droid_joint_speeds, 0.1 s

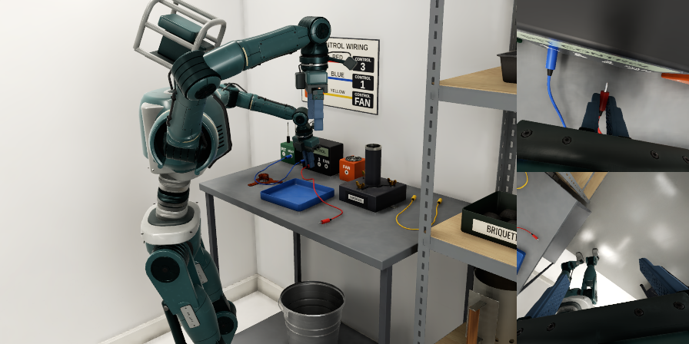R joints -14 132 37 94 -47 101 -152, 383 -327 441, 0 0 -100, 0 -100 0, 110. L joints 77 75 -94 88 78 -66 54, 461 506 57, 16 12 -98, 61 -79 0, 11. Torso joints 477. Base. Camera 223 -1622 752, 1 95 -32, 100 -3 -5

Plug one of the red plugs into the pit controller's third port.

[0.01, -0.01, 0.00, 0.00, 0.00, 0.00, 0.00, 0.00, -0.04, -0.09, 0.02, -0.26, 0.16, 0.03, -0.21, 1.00, 0.000, 0.000, 0.000, 0.00]
